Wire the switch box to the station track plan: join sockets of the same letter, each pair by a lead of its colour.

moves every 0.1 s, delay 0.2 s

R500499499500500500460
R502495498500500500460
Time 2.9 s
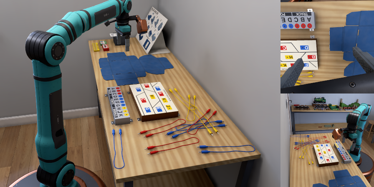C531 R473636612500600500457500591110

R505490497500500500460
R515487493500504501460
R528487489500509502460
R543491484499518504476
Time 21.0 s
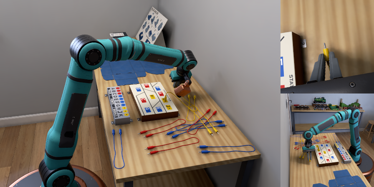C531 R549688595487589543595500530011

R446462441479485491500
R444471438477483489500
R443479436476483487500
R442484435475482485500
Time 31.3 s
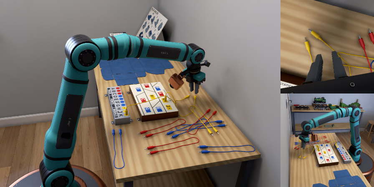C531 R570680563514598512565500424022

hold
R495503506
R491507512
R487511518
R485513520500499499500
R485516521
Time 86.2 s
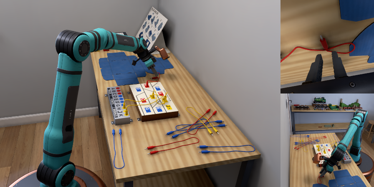C531 R524692637550586508483501599022

R505483501493499542500
R504484501493499539500
R504485500493500535500
R503488499494500528500
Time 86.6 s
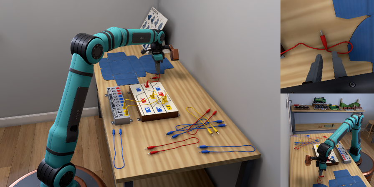C531 R525688638509600501483501599022

R503490499495500522500
R502493498497500516500
R501495499498500510500
hold
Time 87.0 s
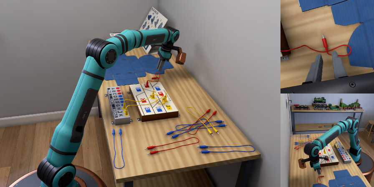C531 R527683639471595494482500598022

hold
R500498498
hold
hold
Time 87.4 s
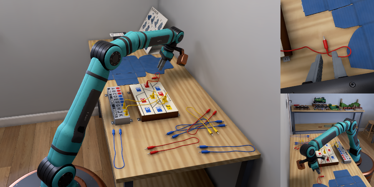C531 R527682639462592493482500598022

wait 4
R500498498
hold
hold
R497506497500500503500
R494515496499499505500
R490525495499498506500
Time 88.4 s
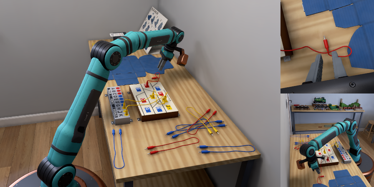C531 R528682638462592493482500598022

R487530495499498506500
R485530495499498505500
R486528495
R488522496
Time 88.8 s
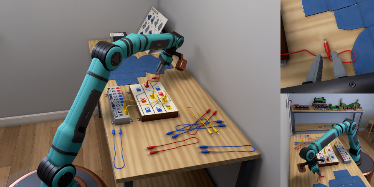C531 R525690637457590491481500598022

R491515497
R494508498
hold
hold
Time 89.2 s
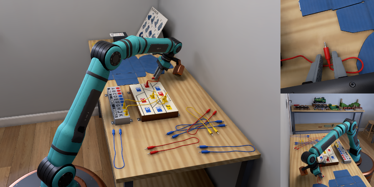C531 R521697637455589490480500598022

R500499499501500500478
hold
hold
hold
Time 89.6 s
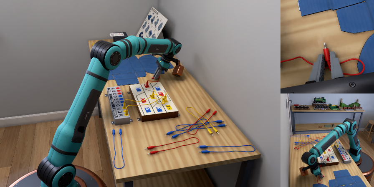C531 R521698637455589491480500598011

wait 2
R501491498
R503481497
R503466495
R500453491
